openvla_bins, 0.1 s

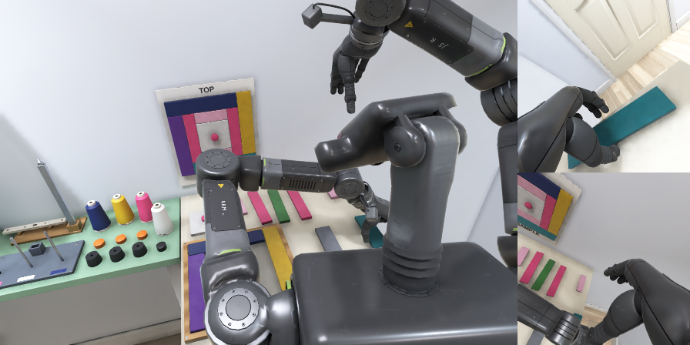R 179 -159 636, 7 84 54, -3 -54 84, 96, tips 15 -12 123, 21 106 124, 4 106 125, -13 107 122, -28 104 102. L 327 174 816, 7 84 55, -99 13 -8, 54, tips 15 -12 124, 24 -81 125, 6 -81 125, -10 -40 66, -21 -39 59. Base. Camera 640, -7 -83 -55

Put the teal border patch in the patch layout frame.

128 128 128 128 128 128 255 128 128 128 128 128 128 128 128 128 128 128 128 128 128 128 128 129 129 128 128 128 143 128 128 128 128 128 128 128 128 128 128 128 128 128 128 128 128 128 128
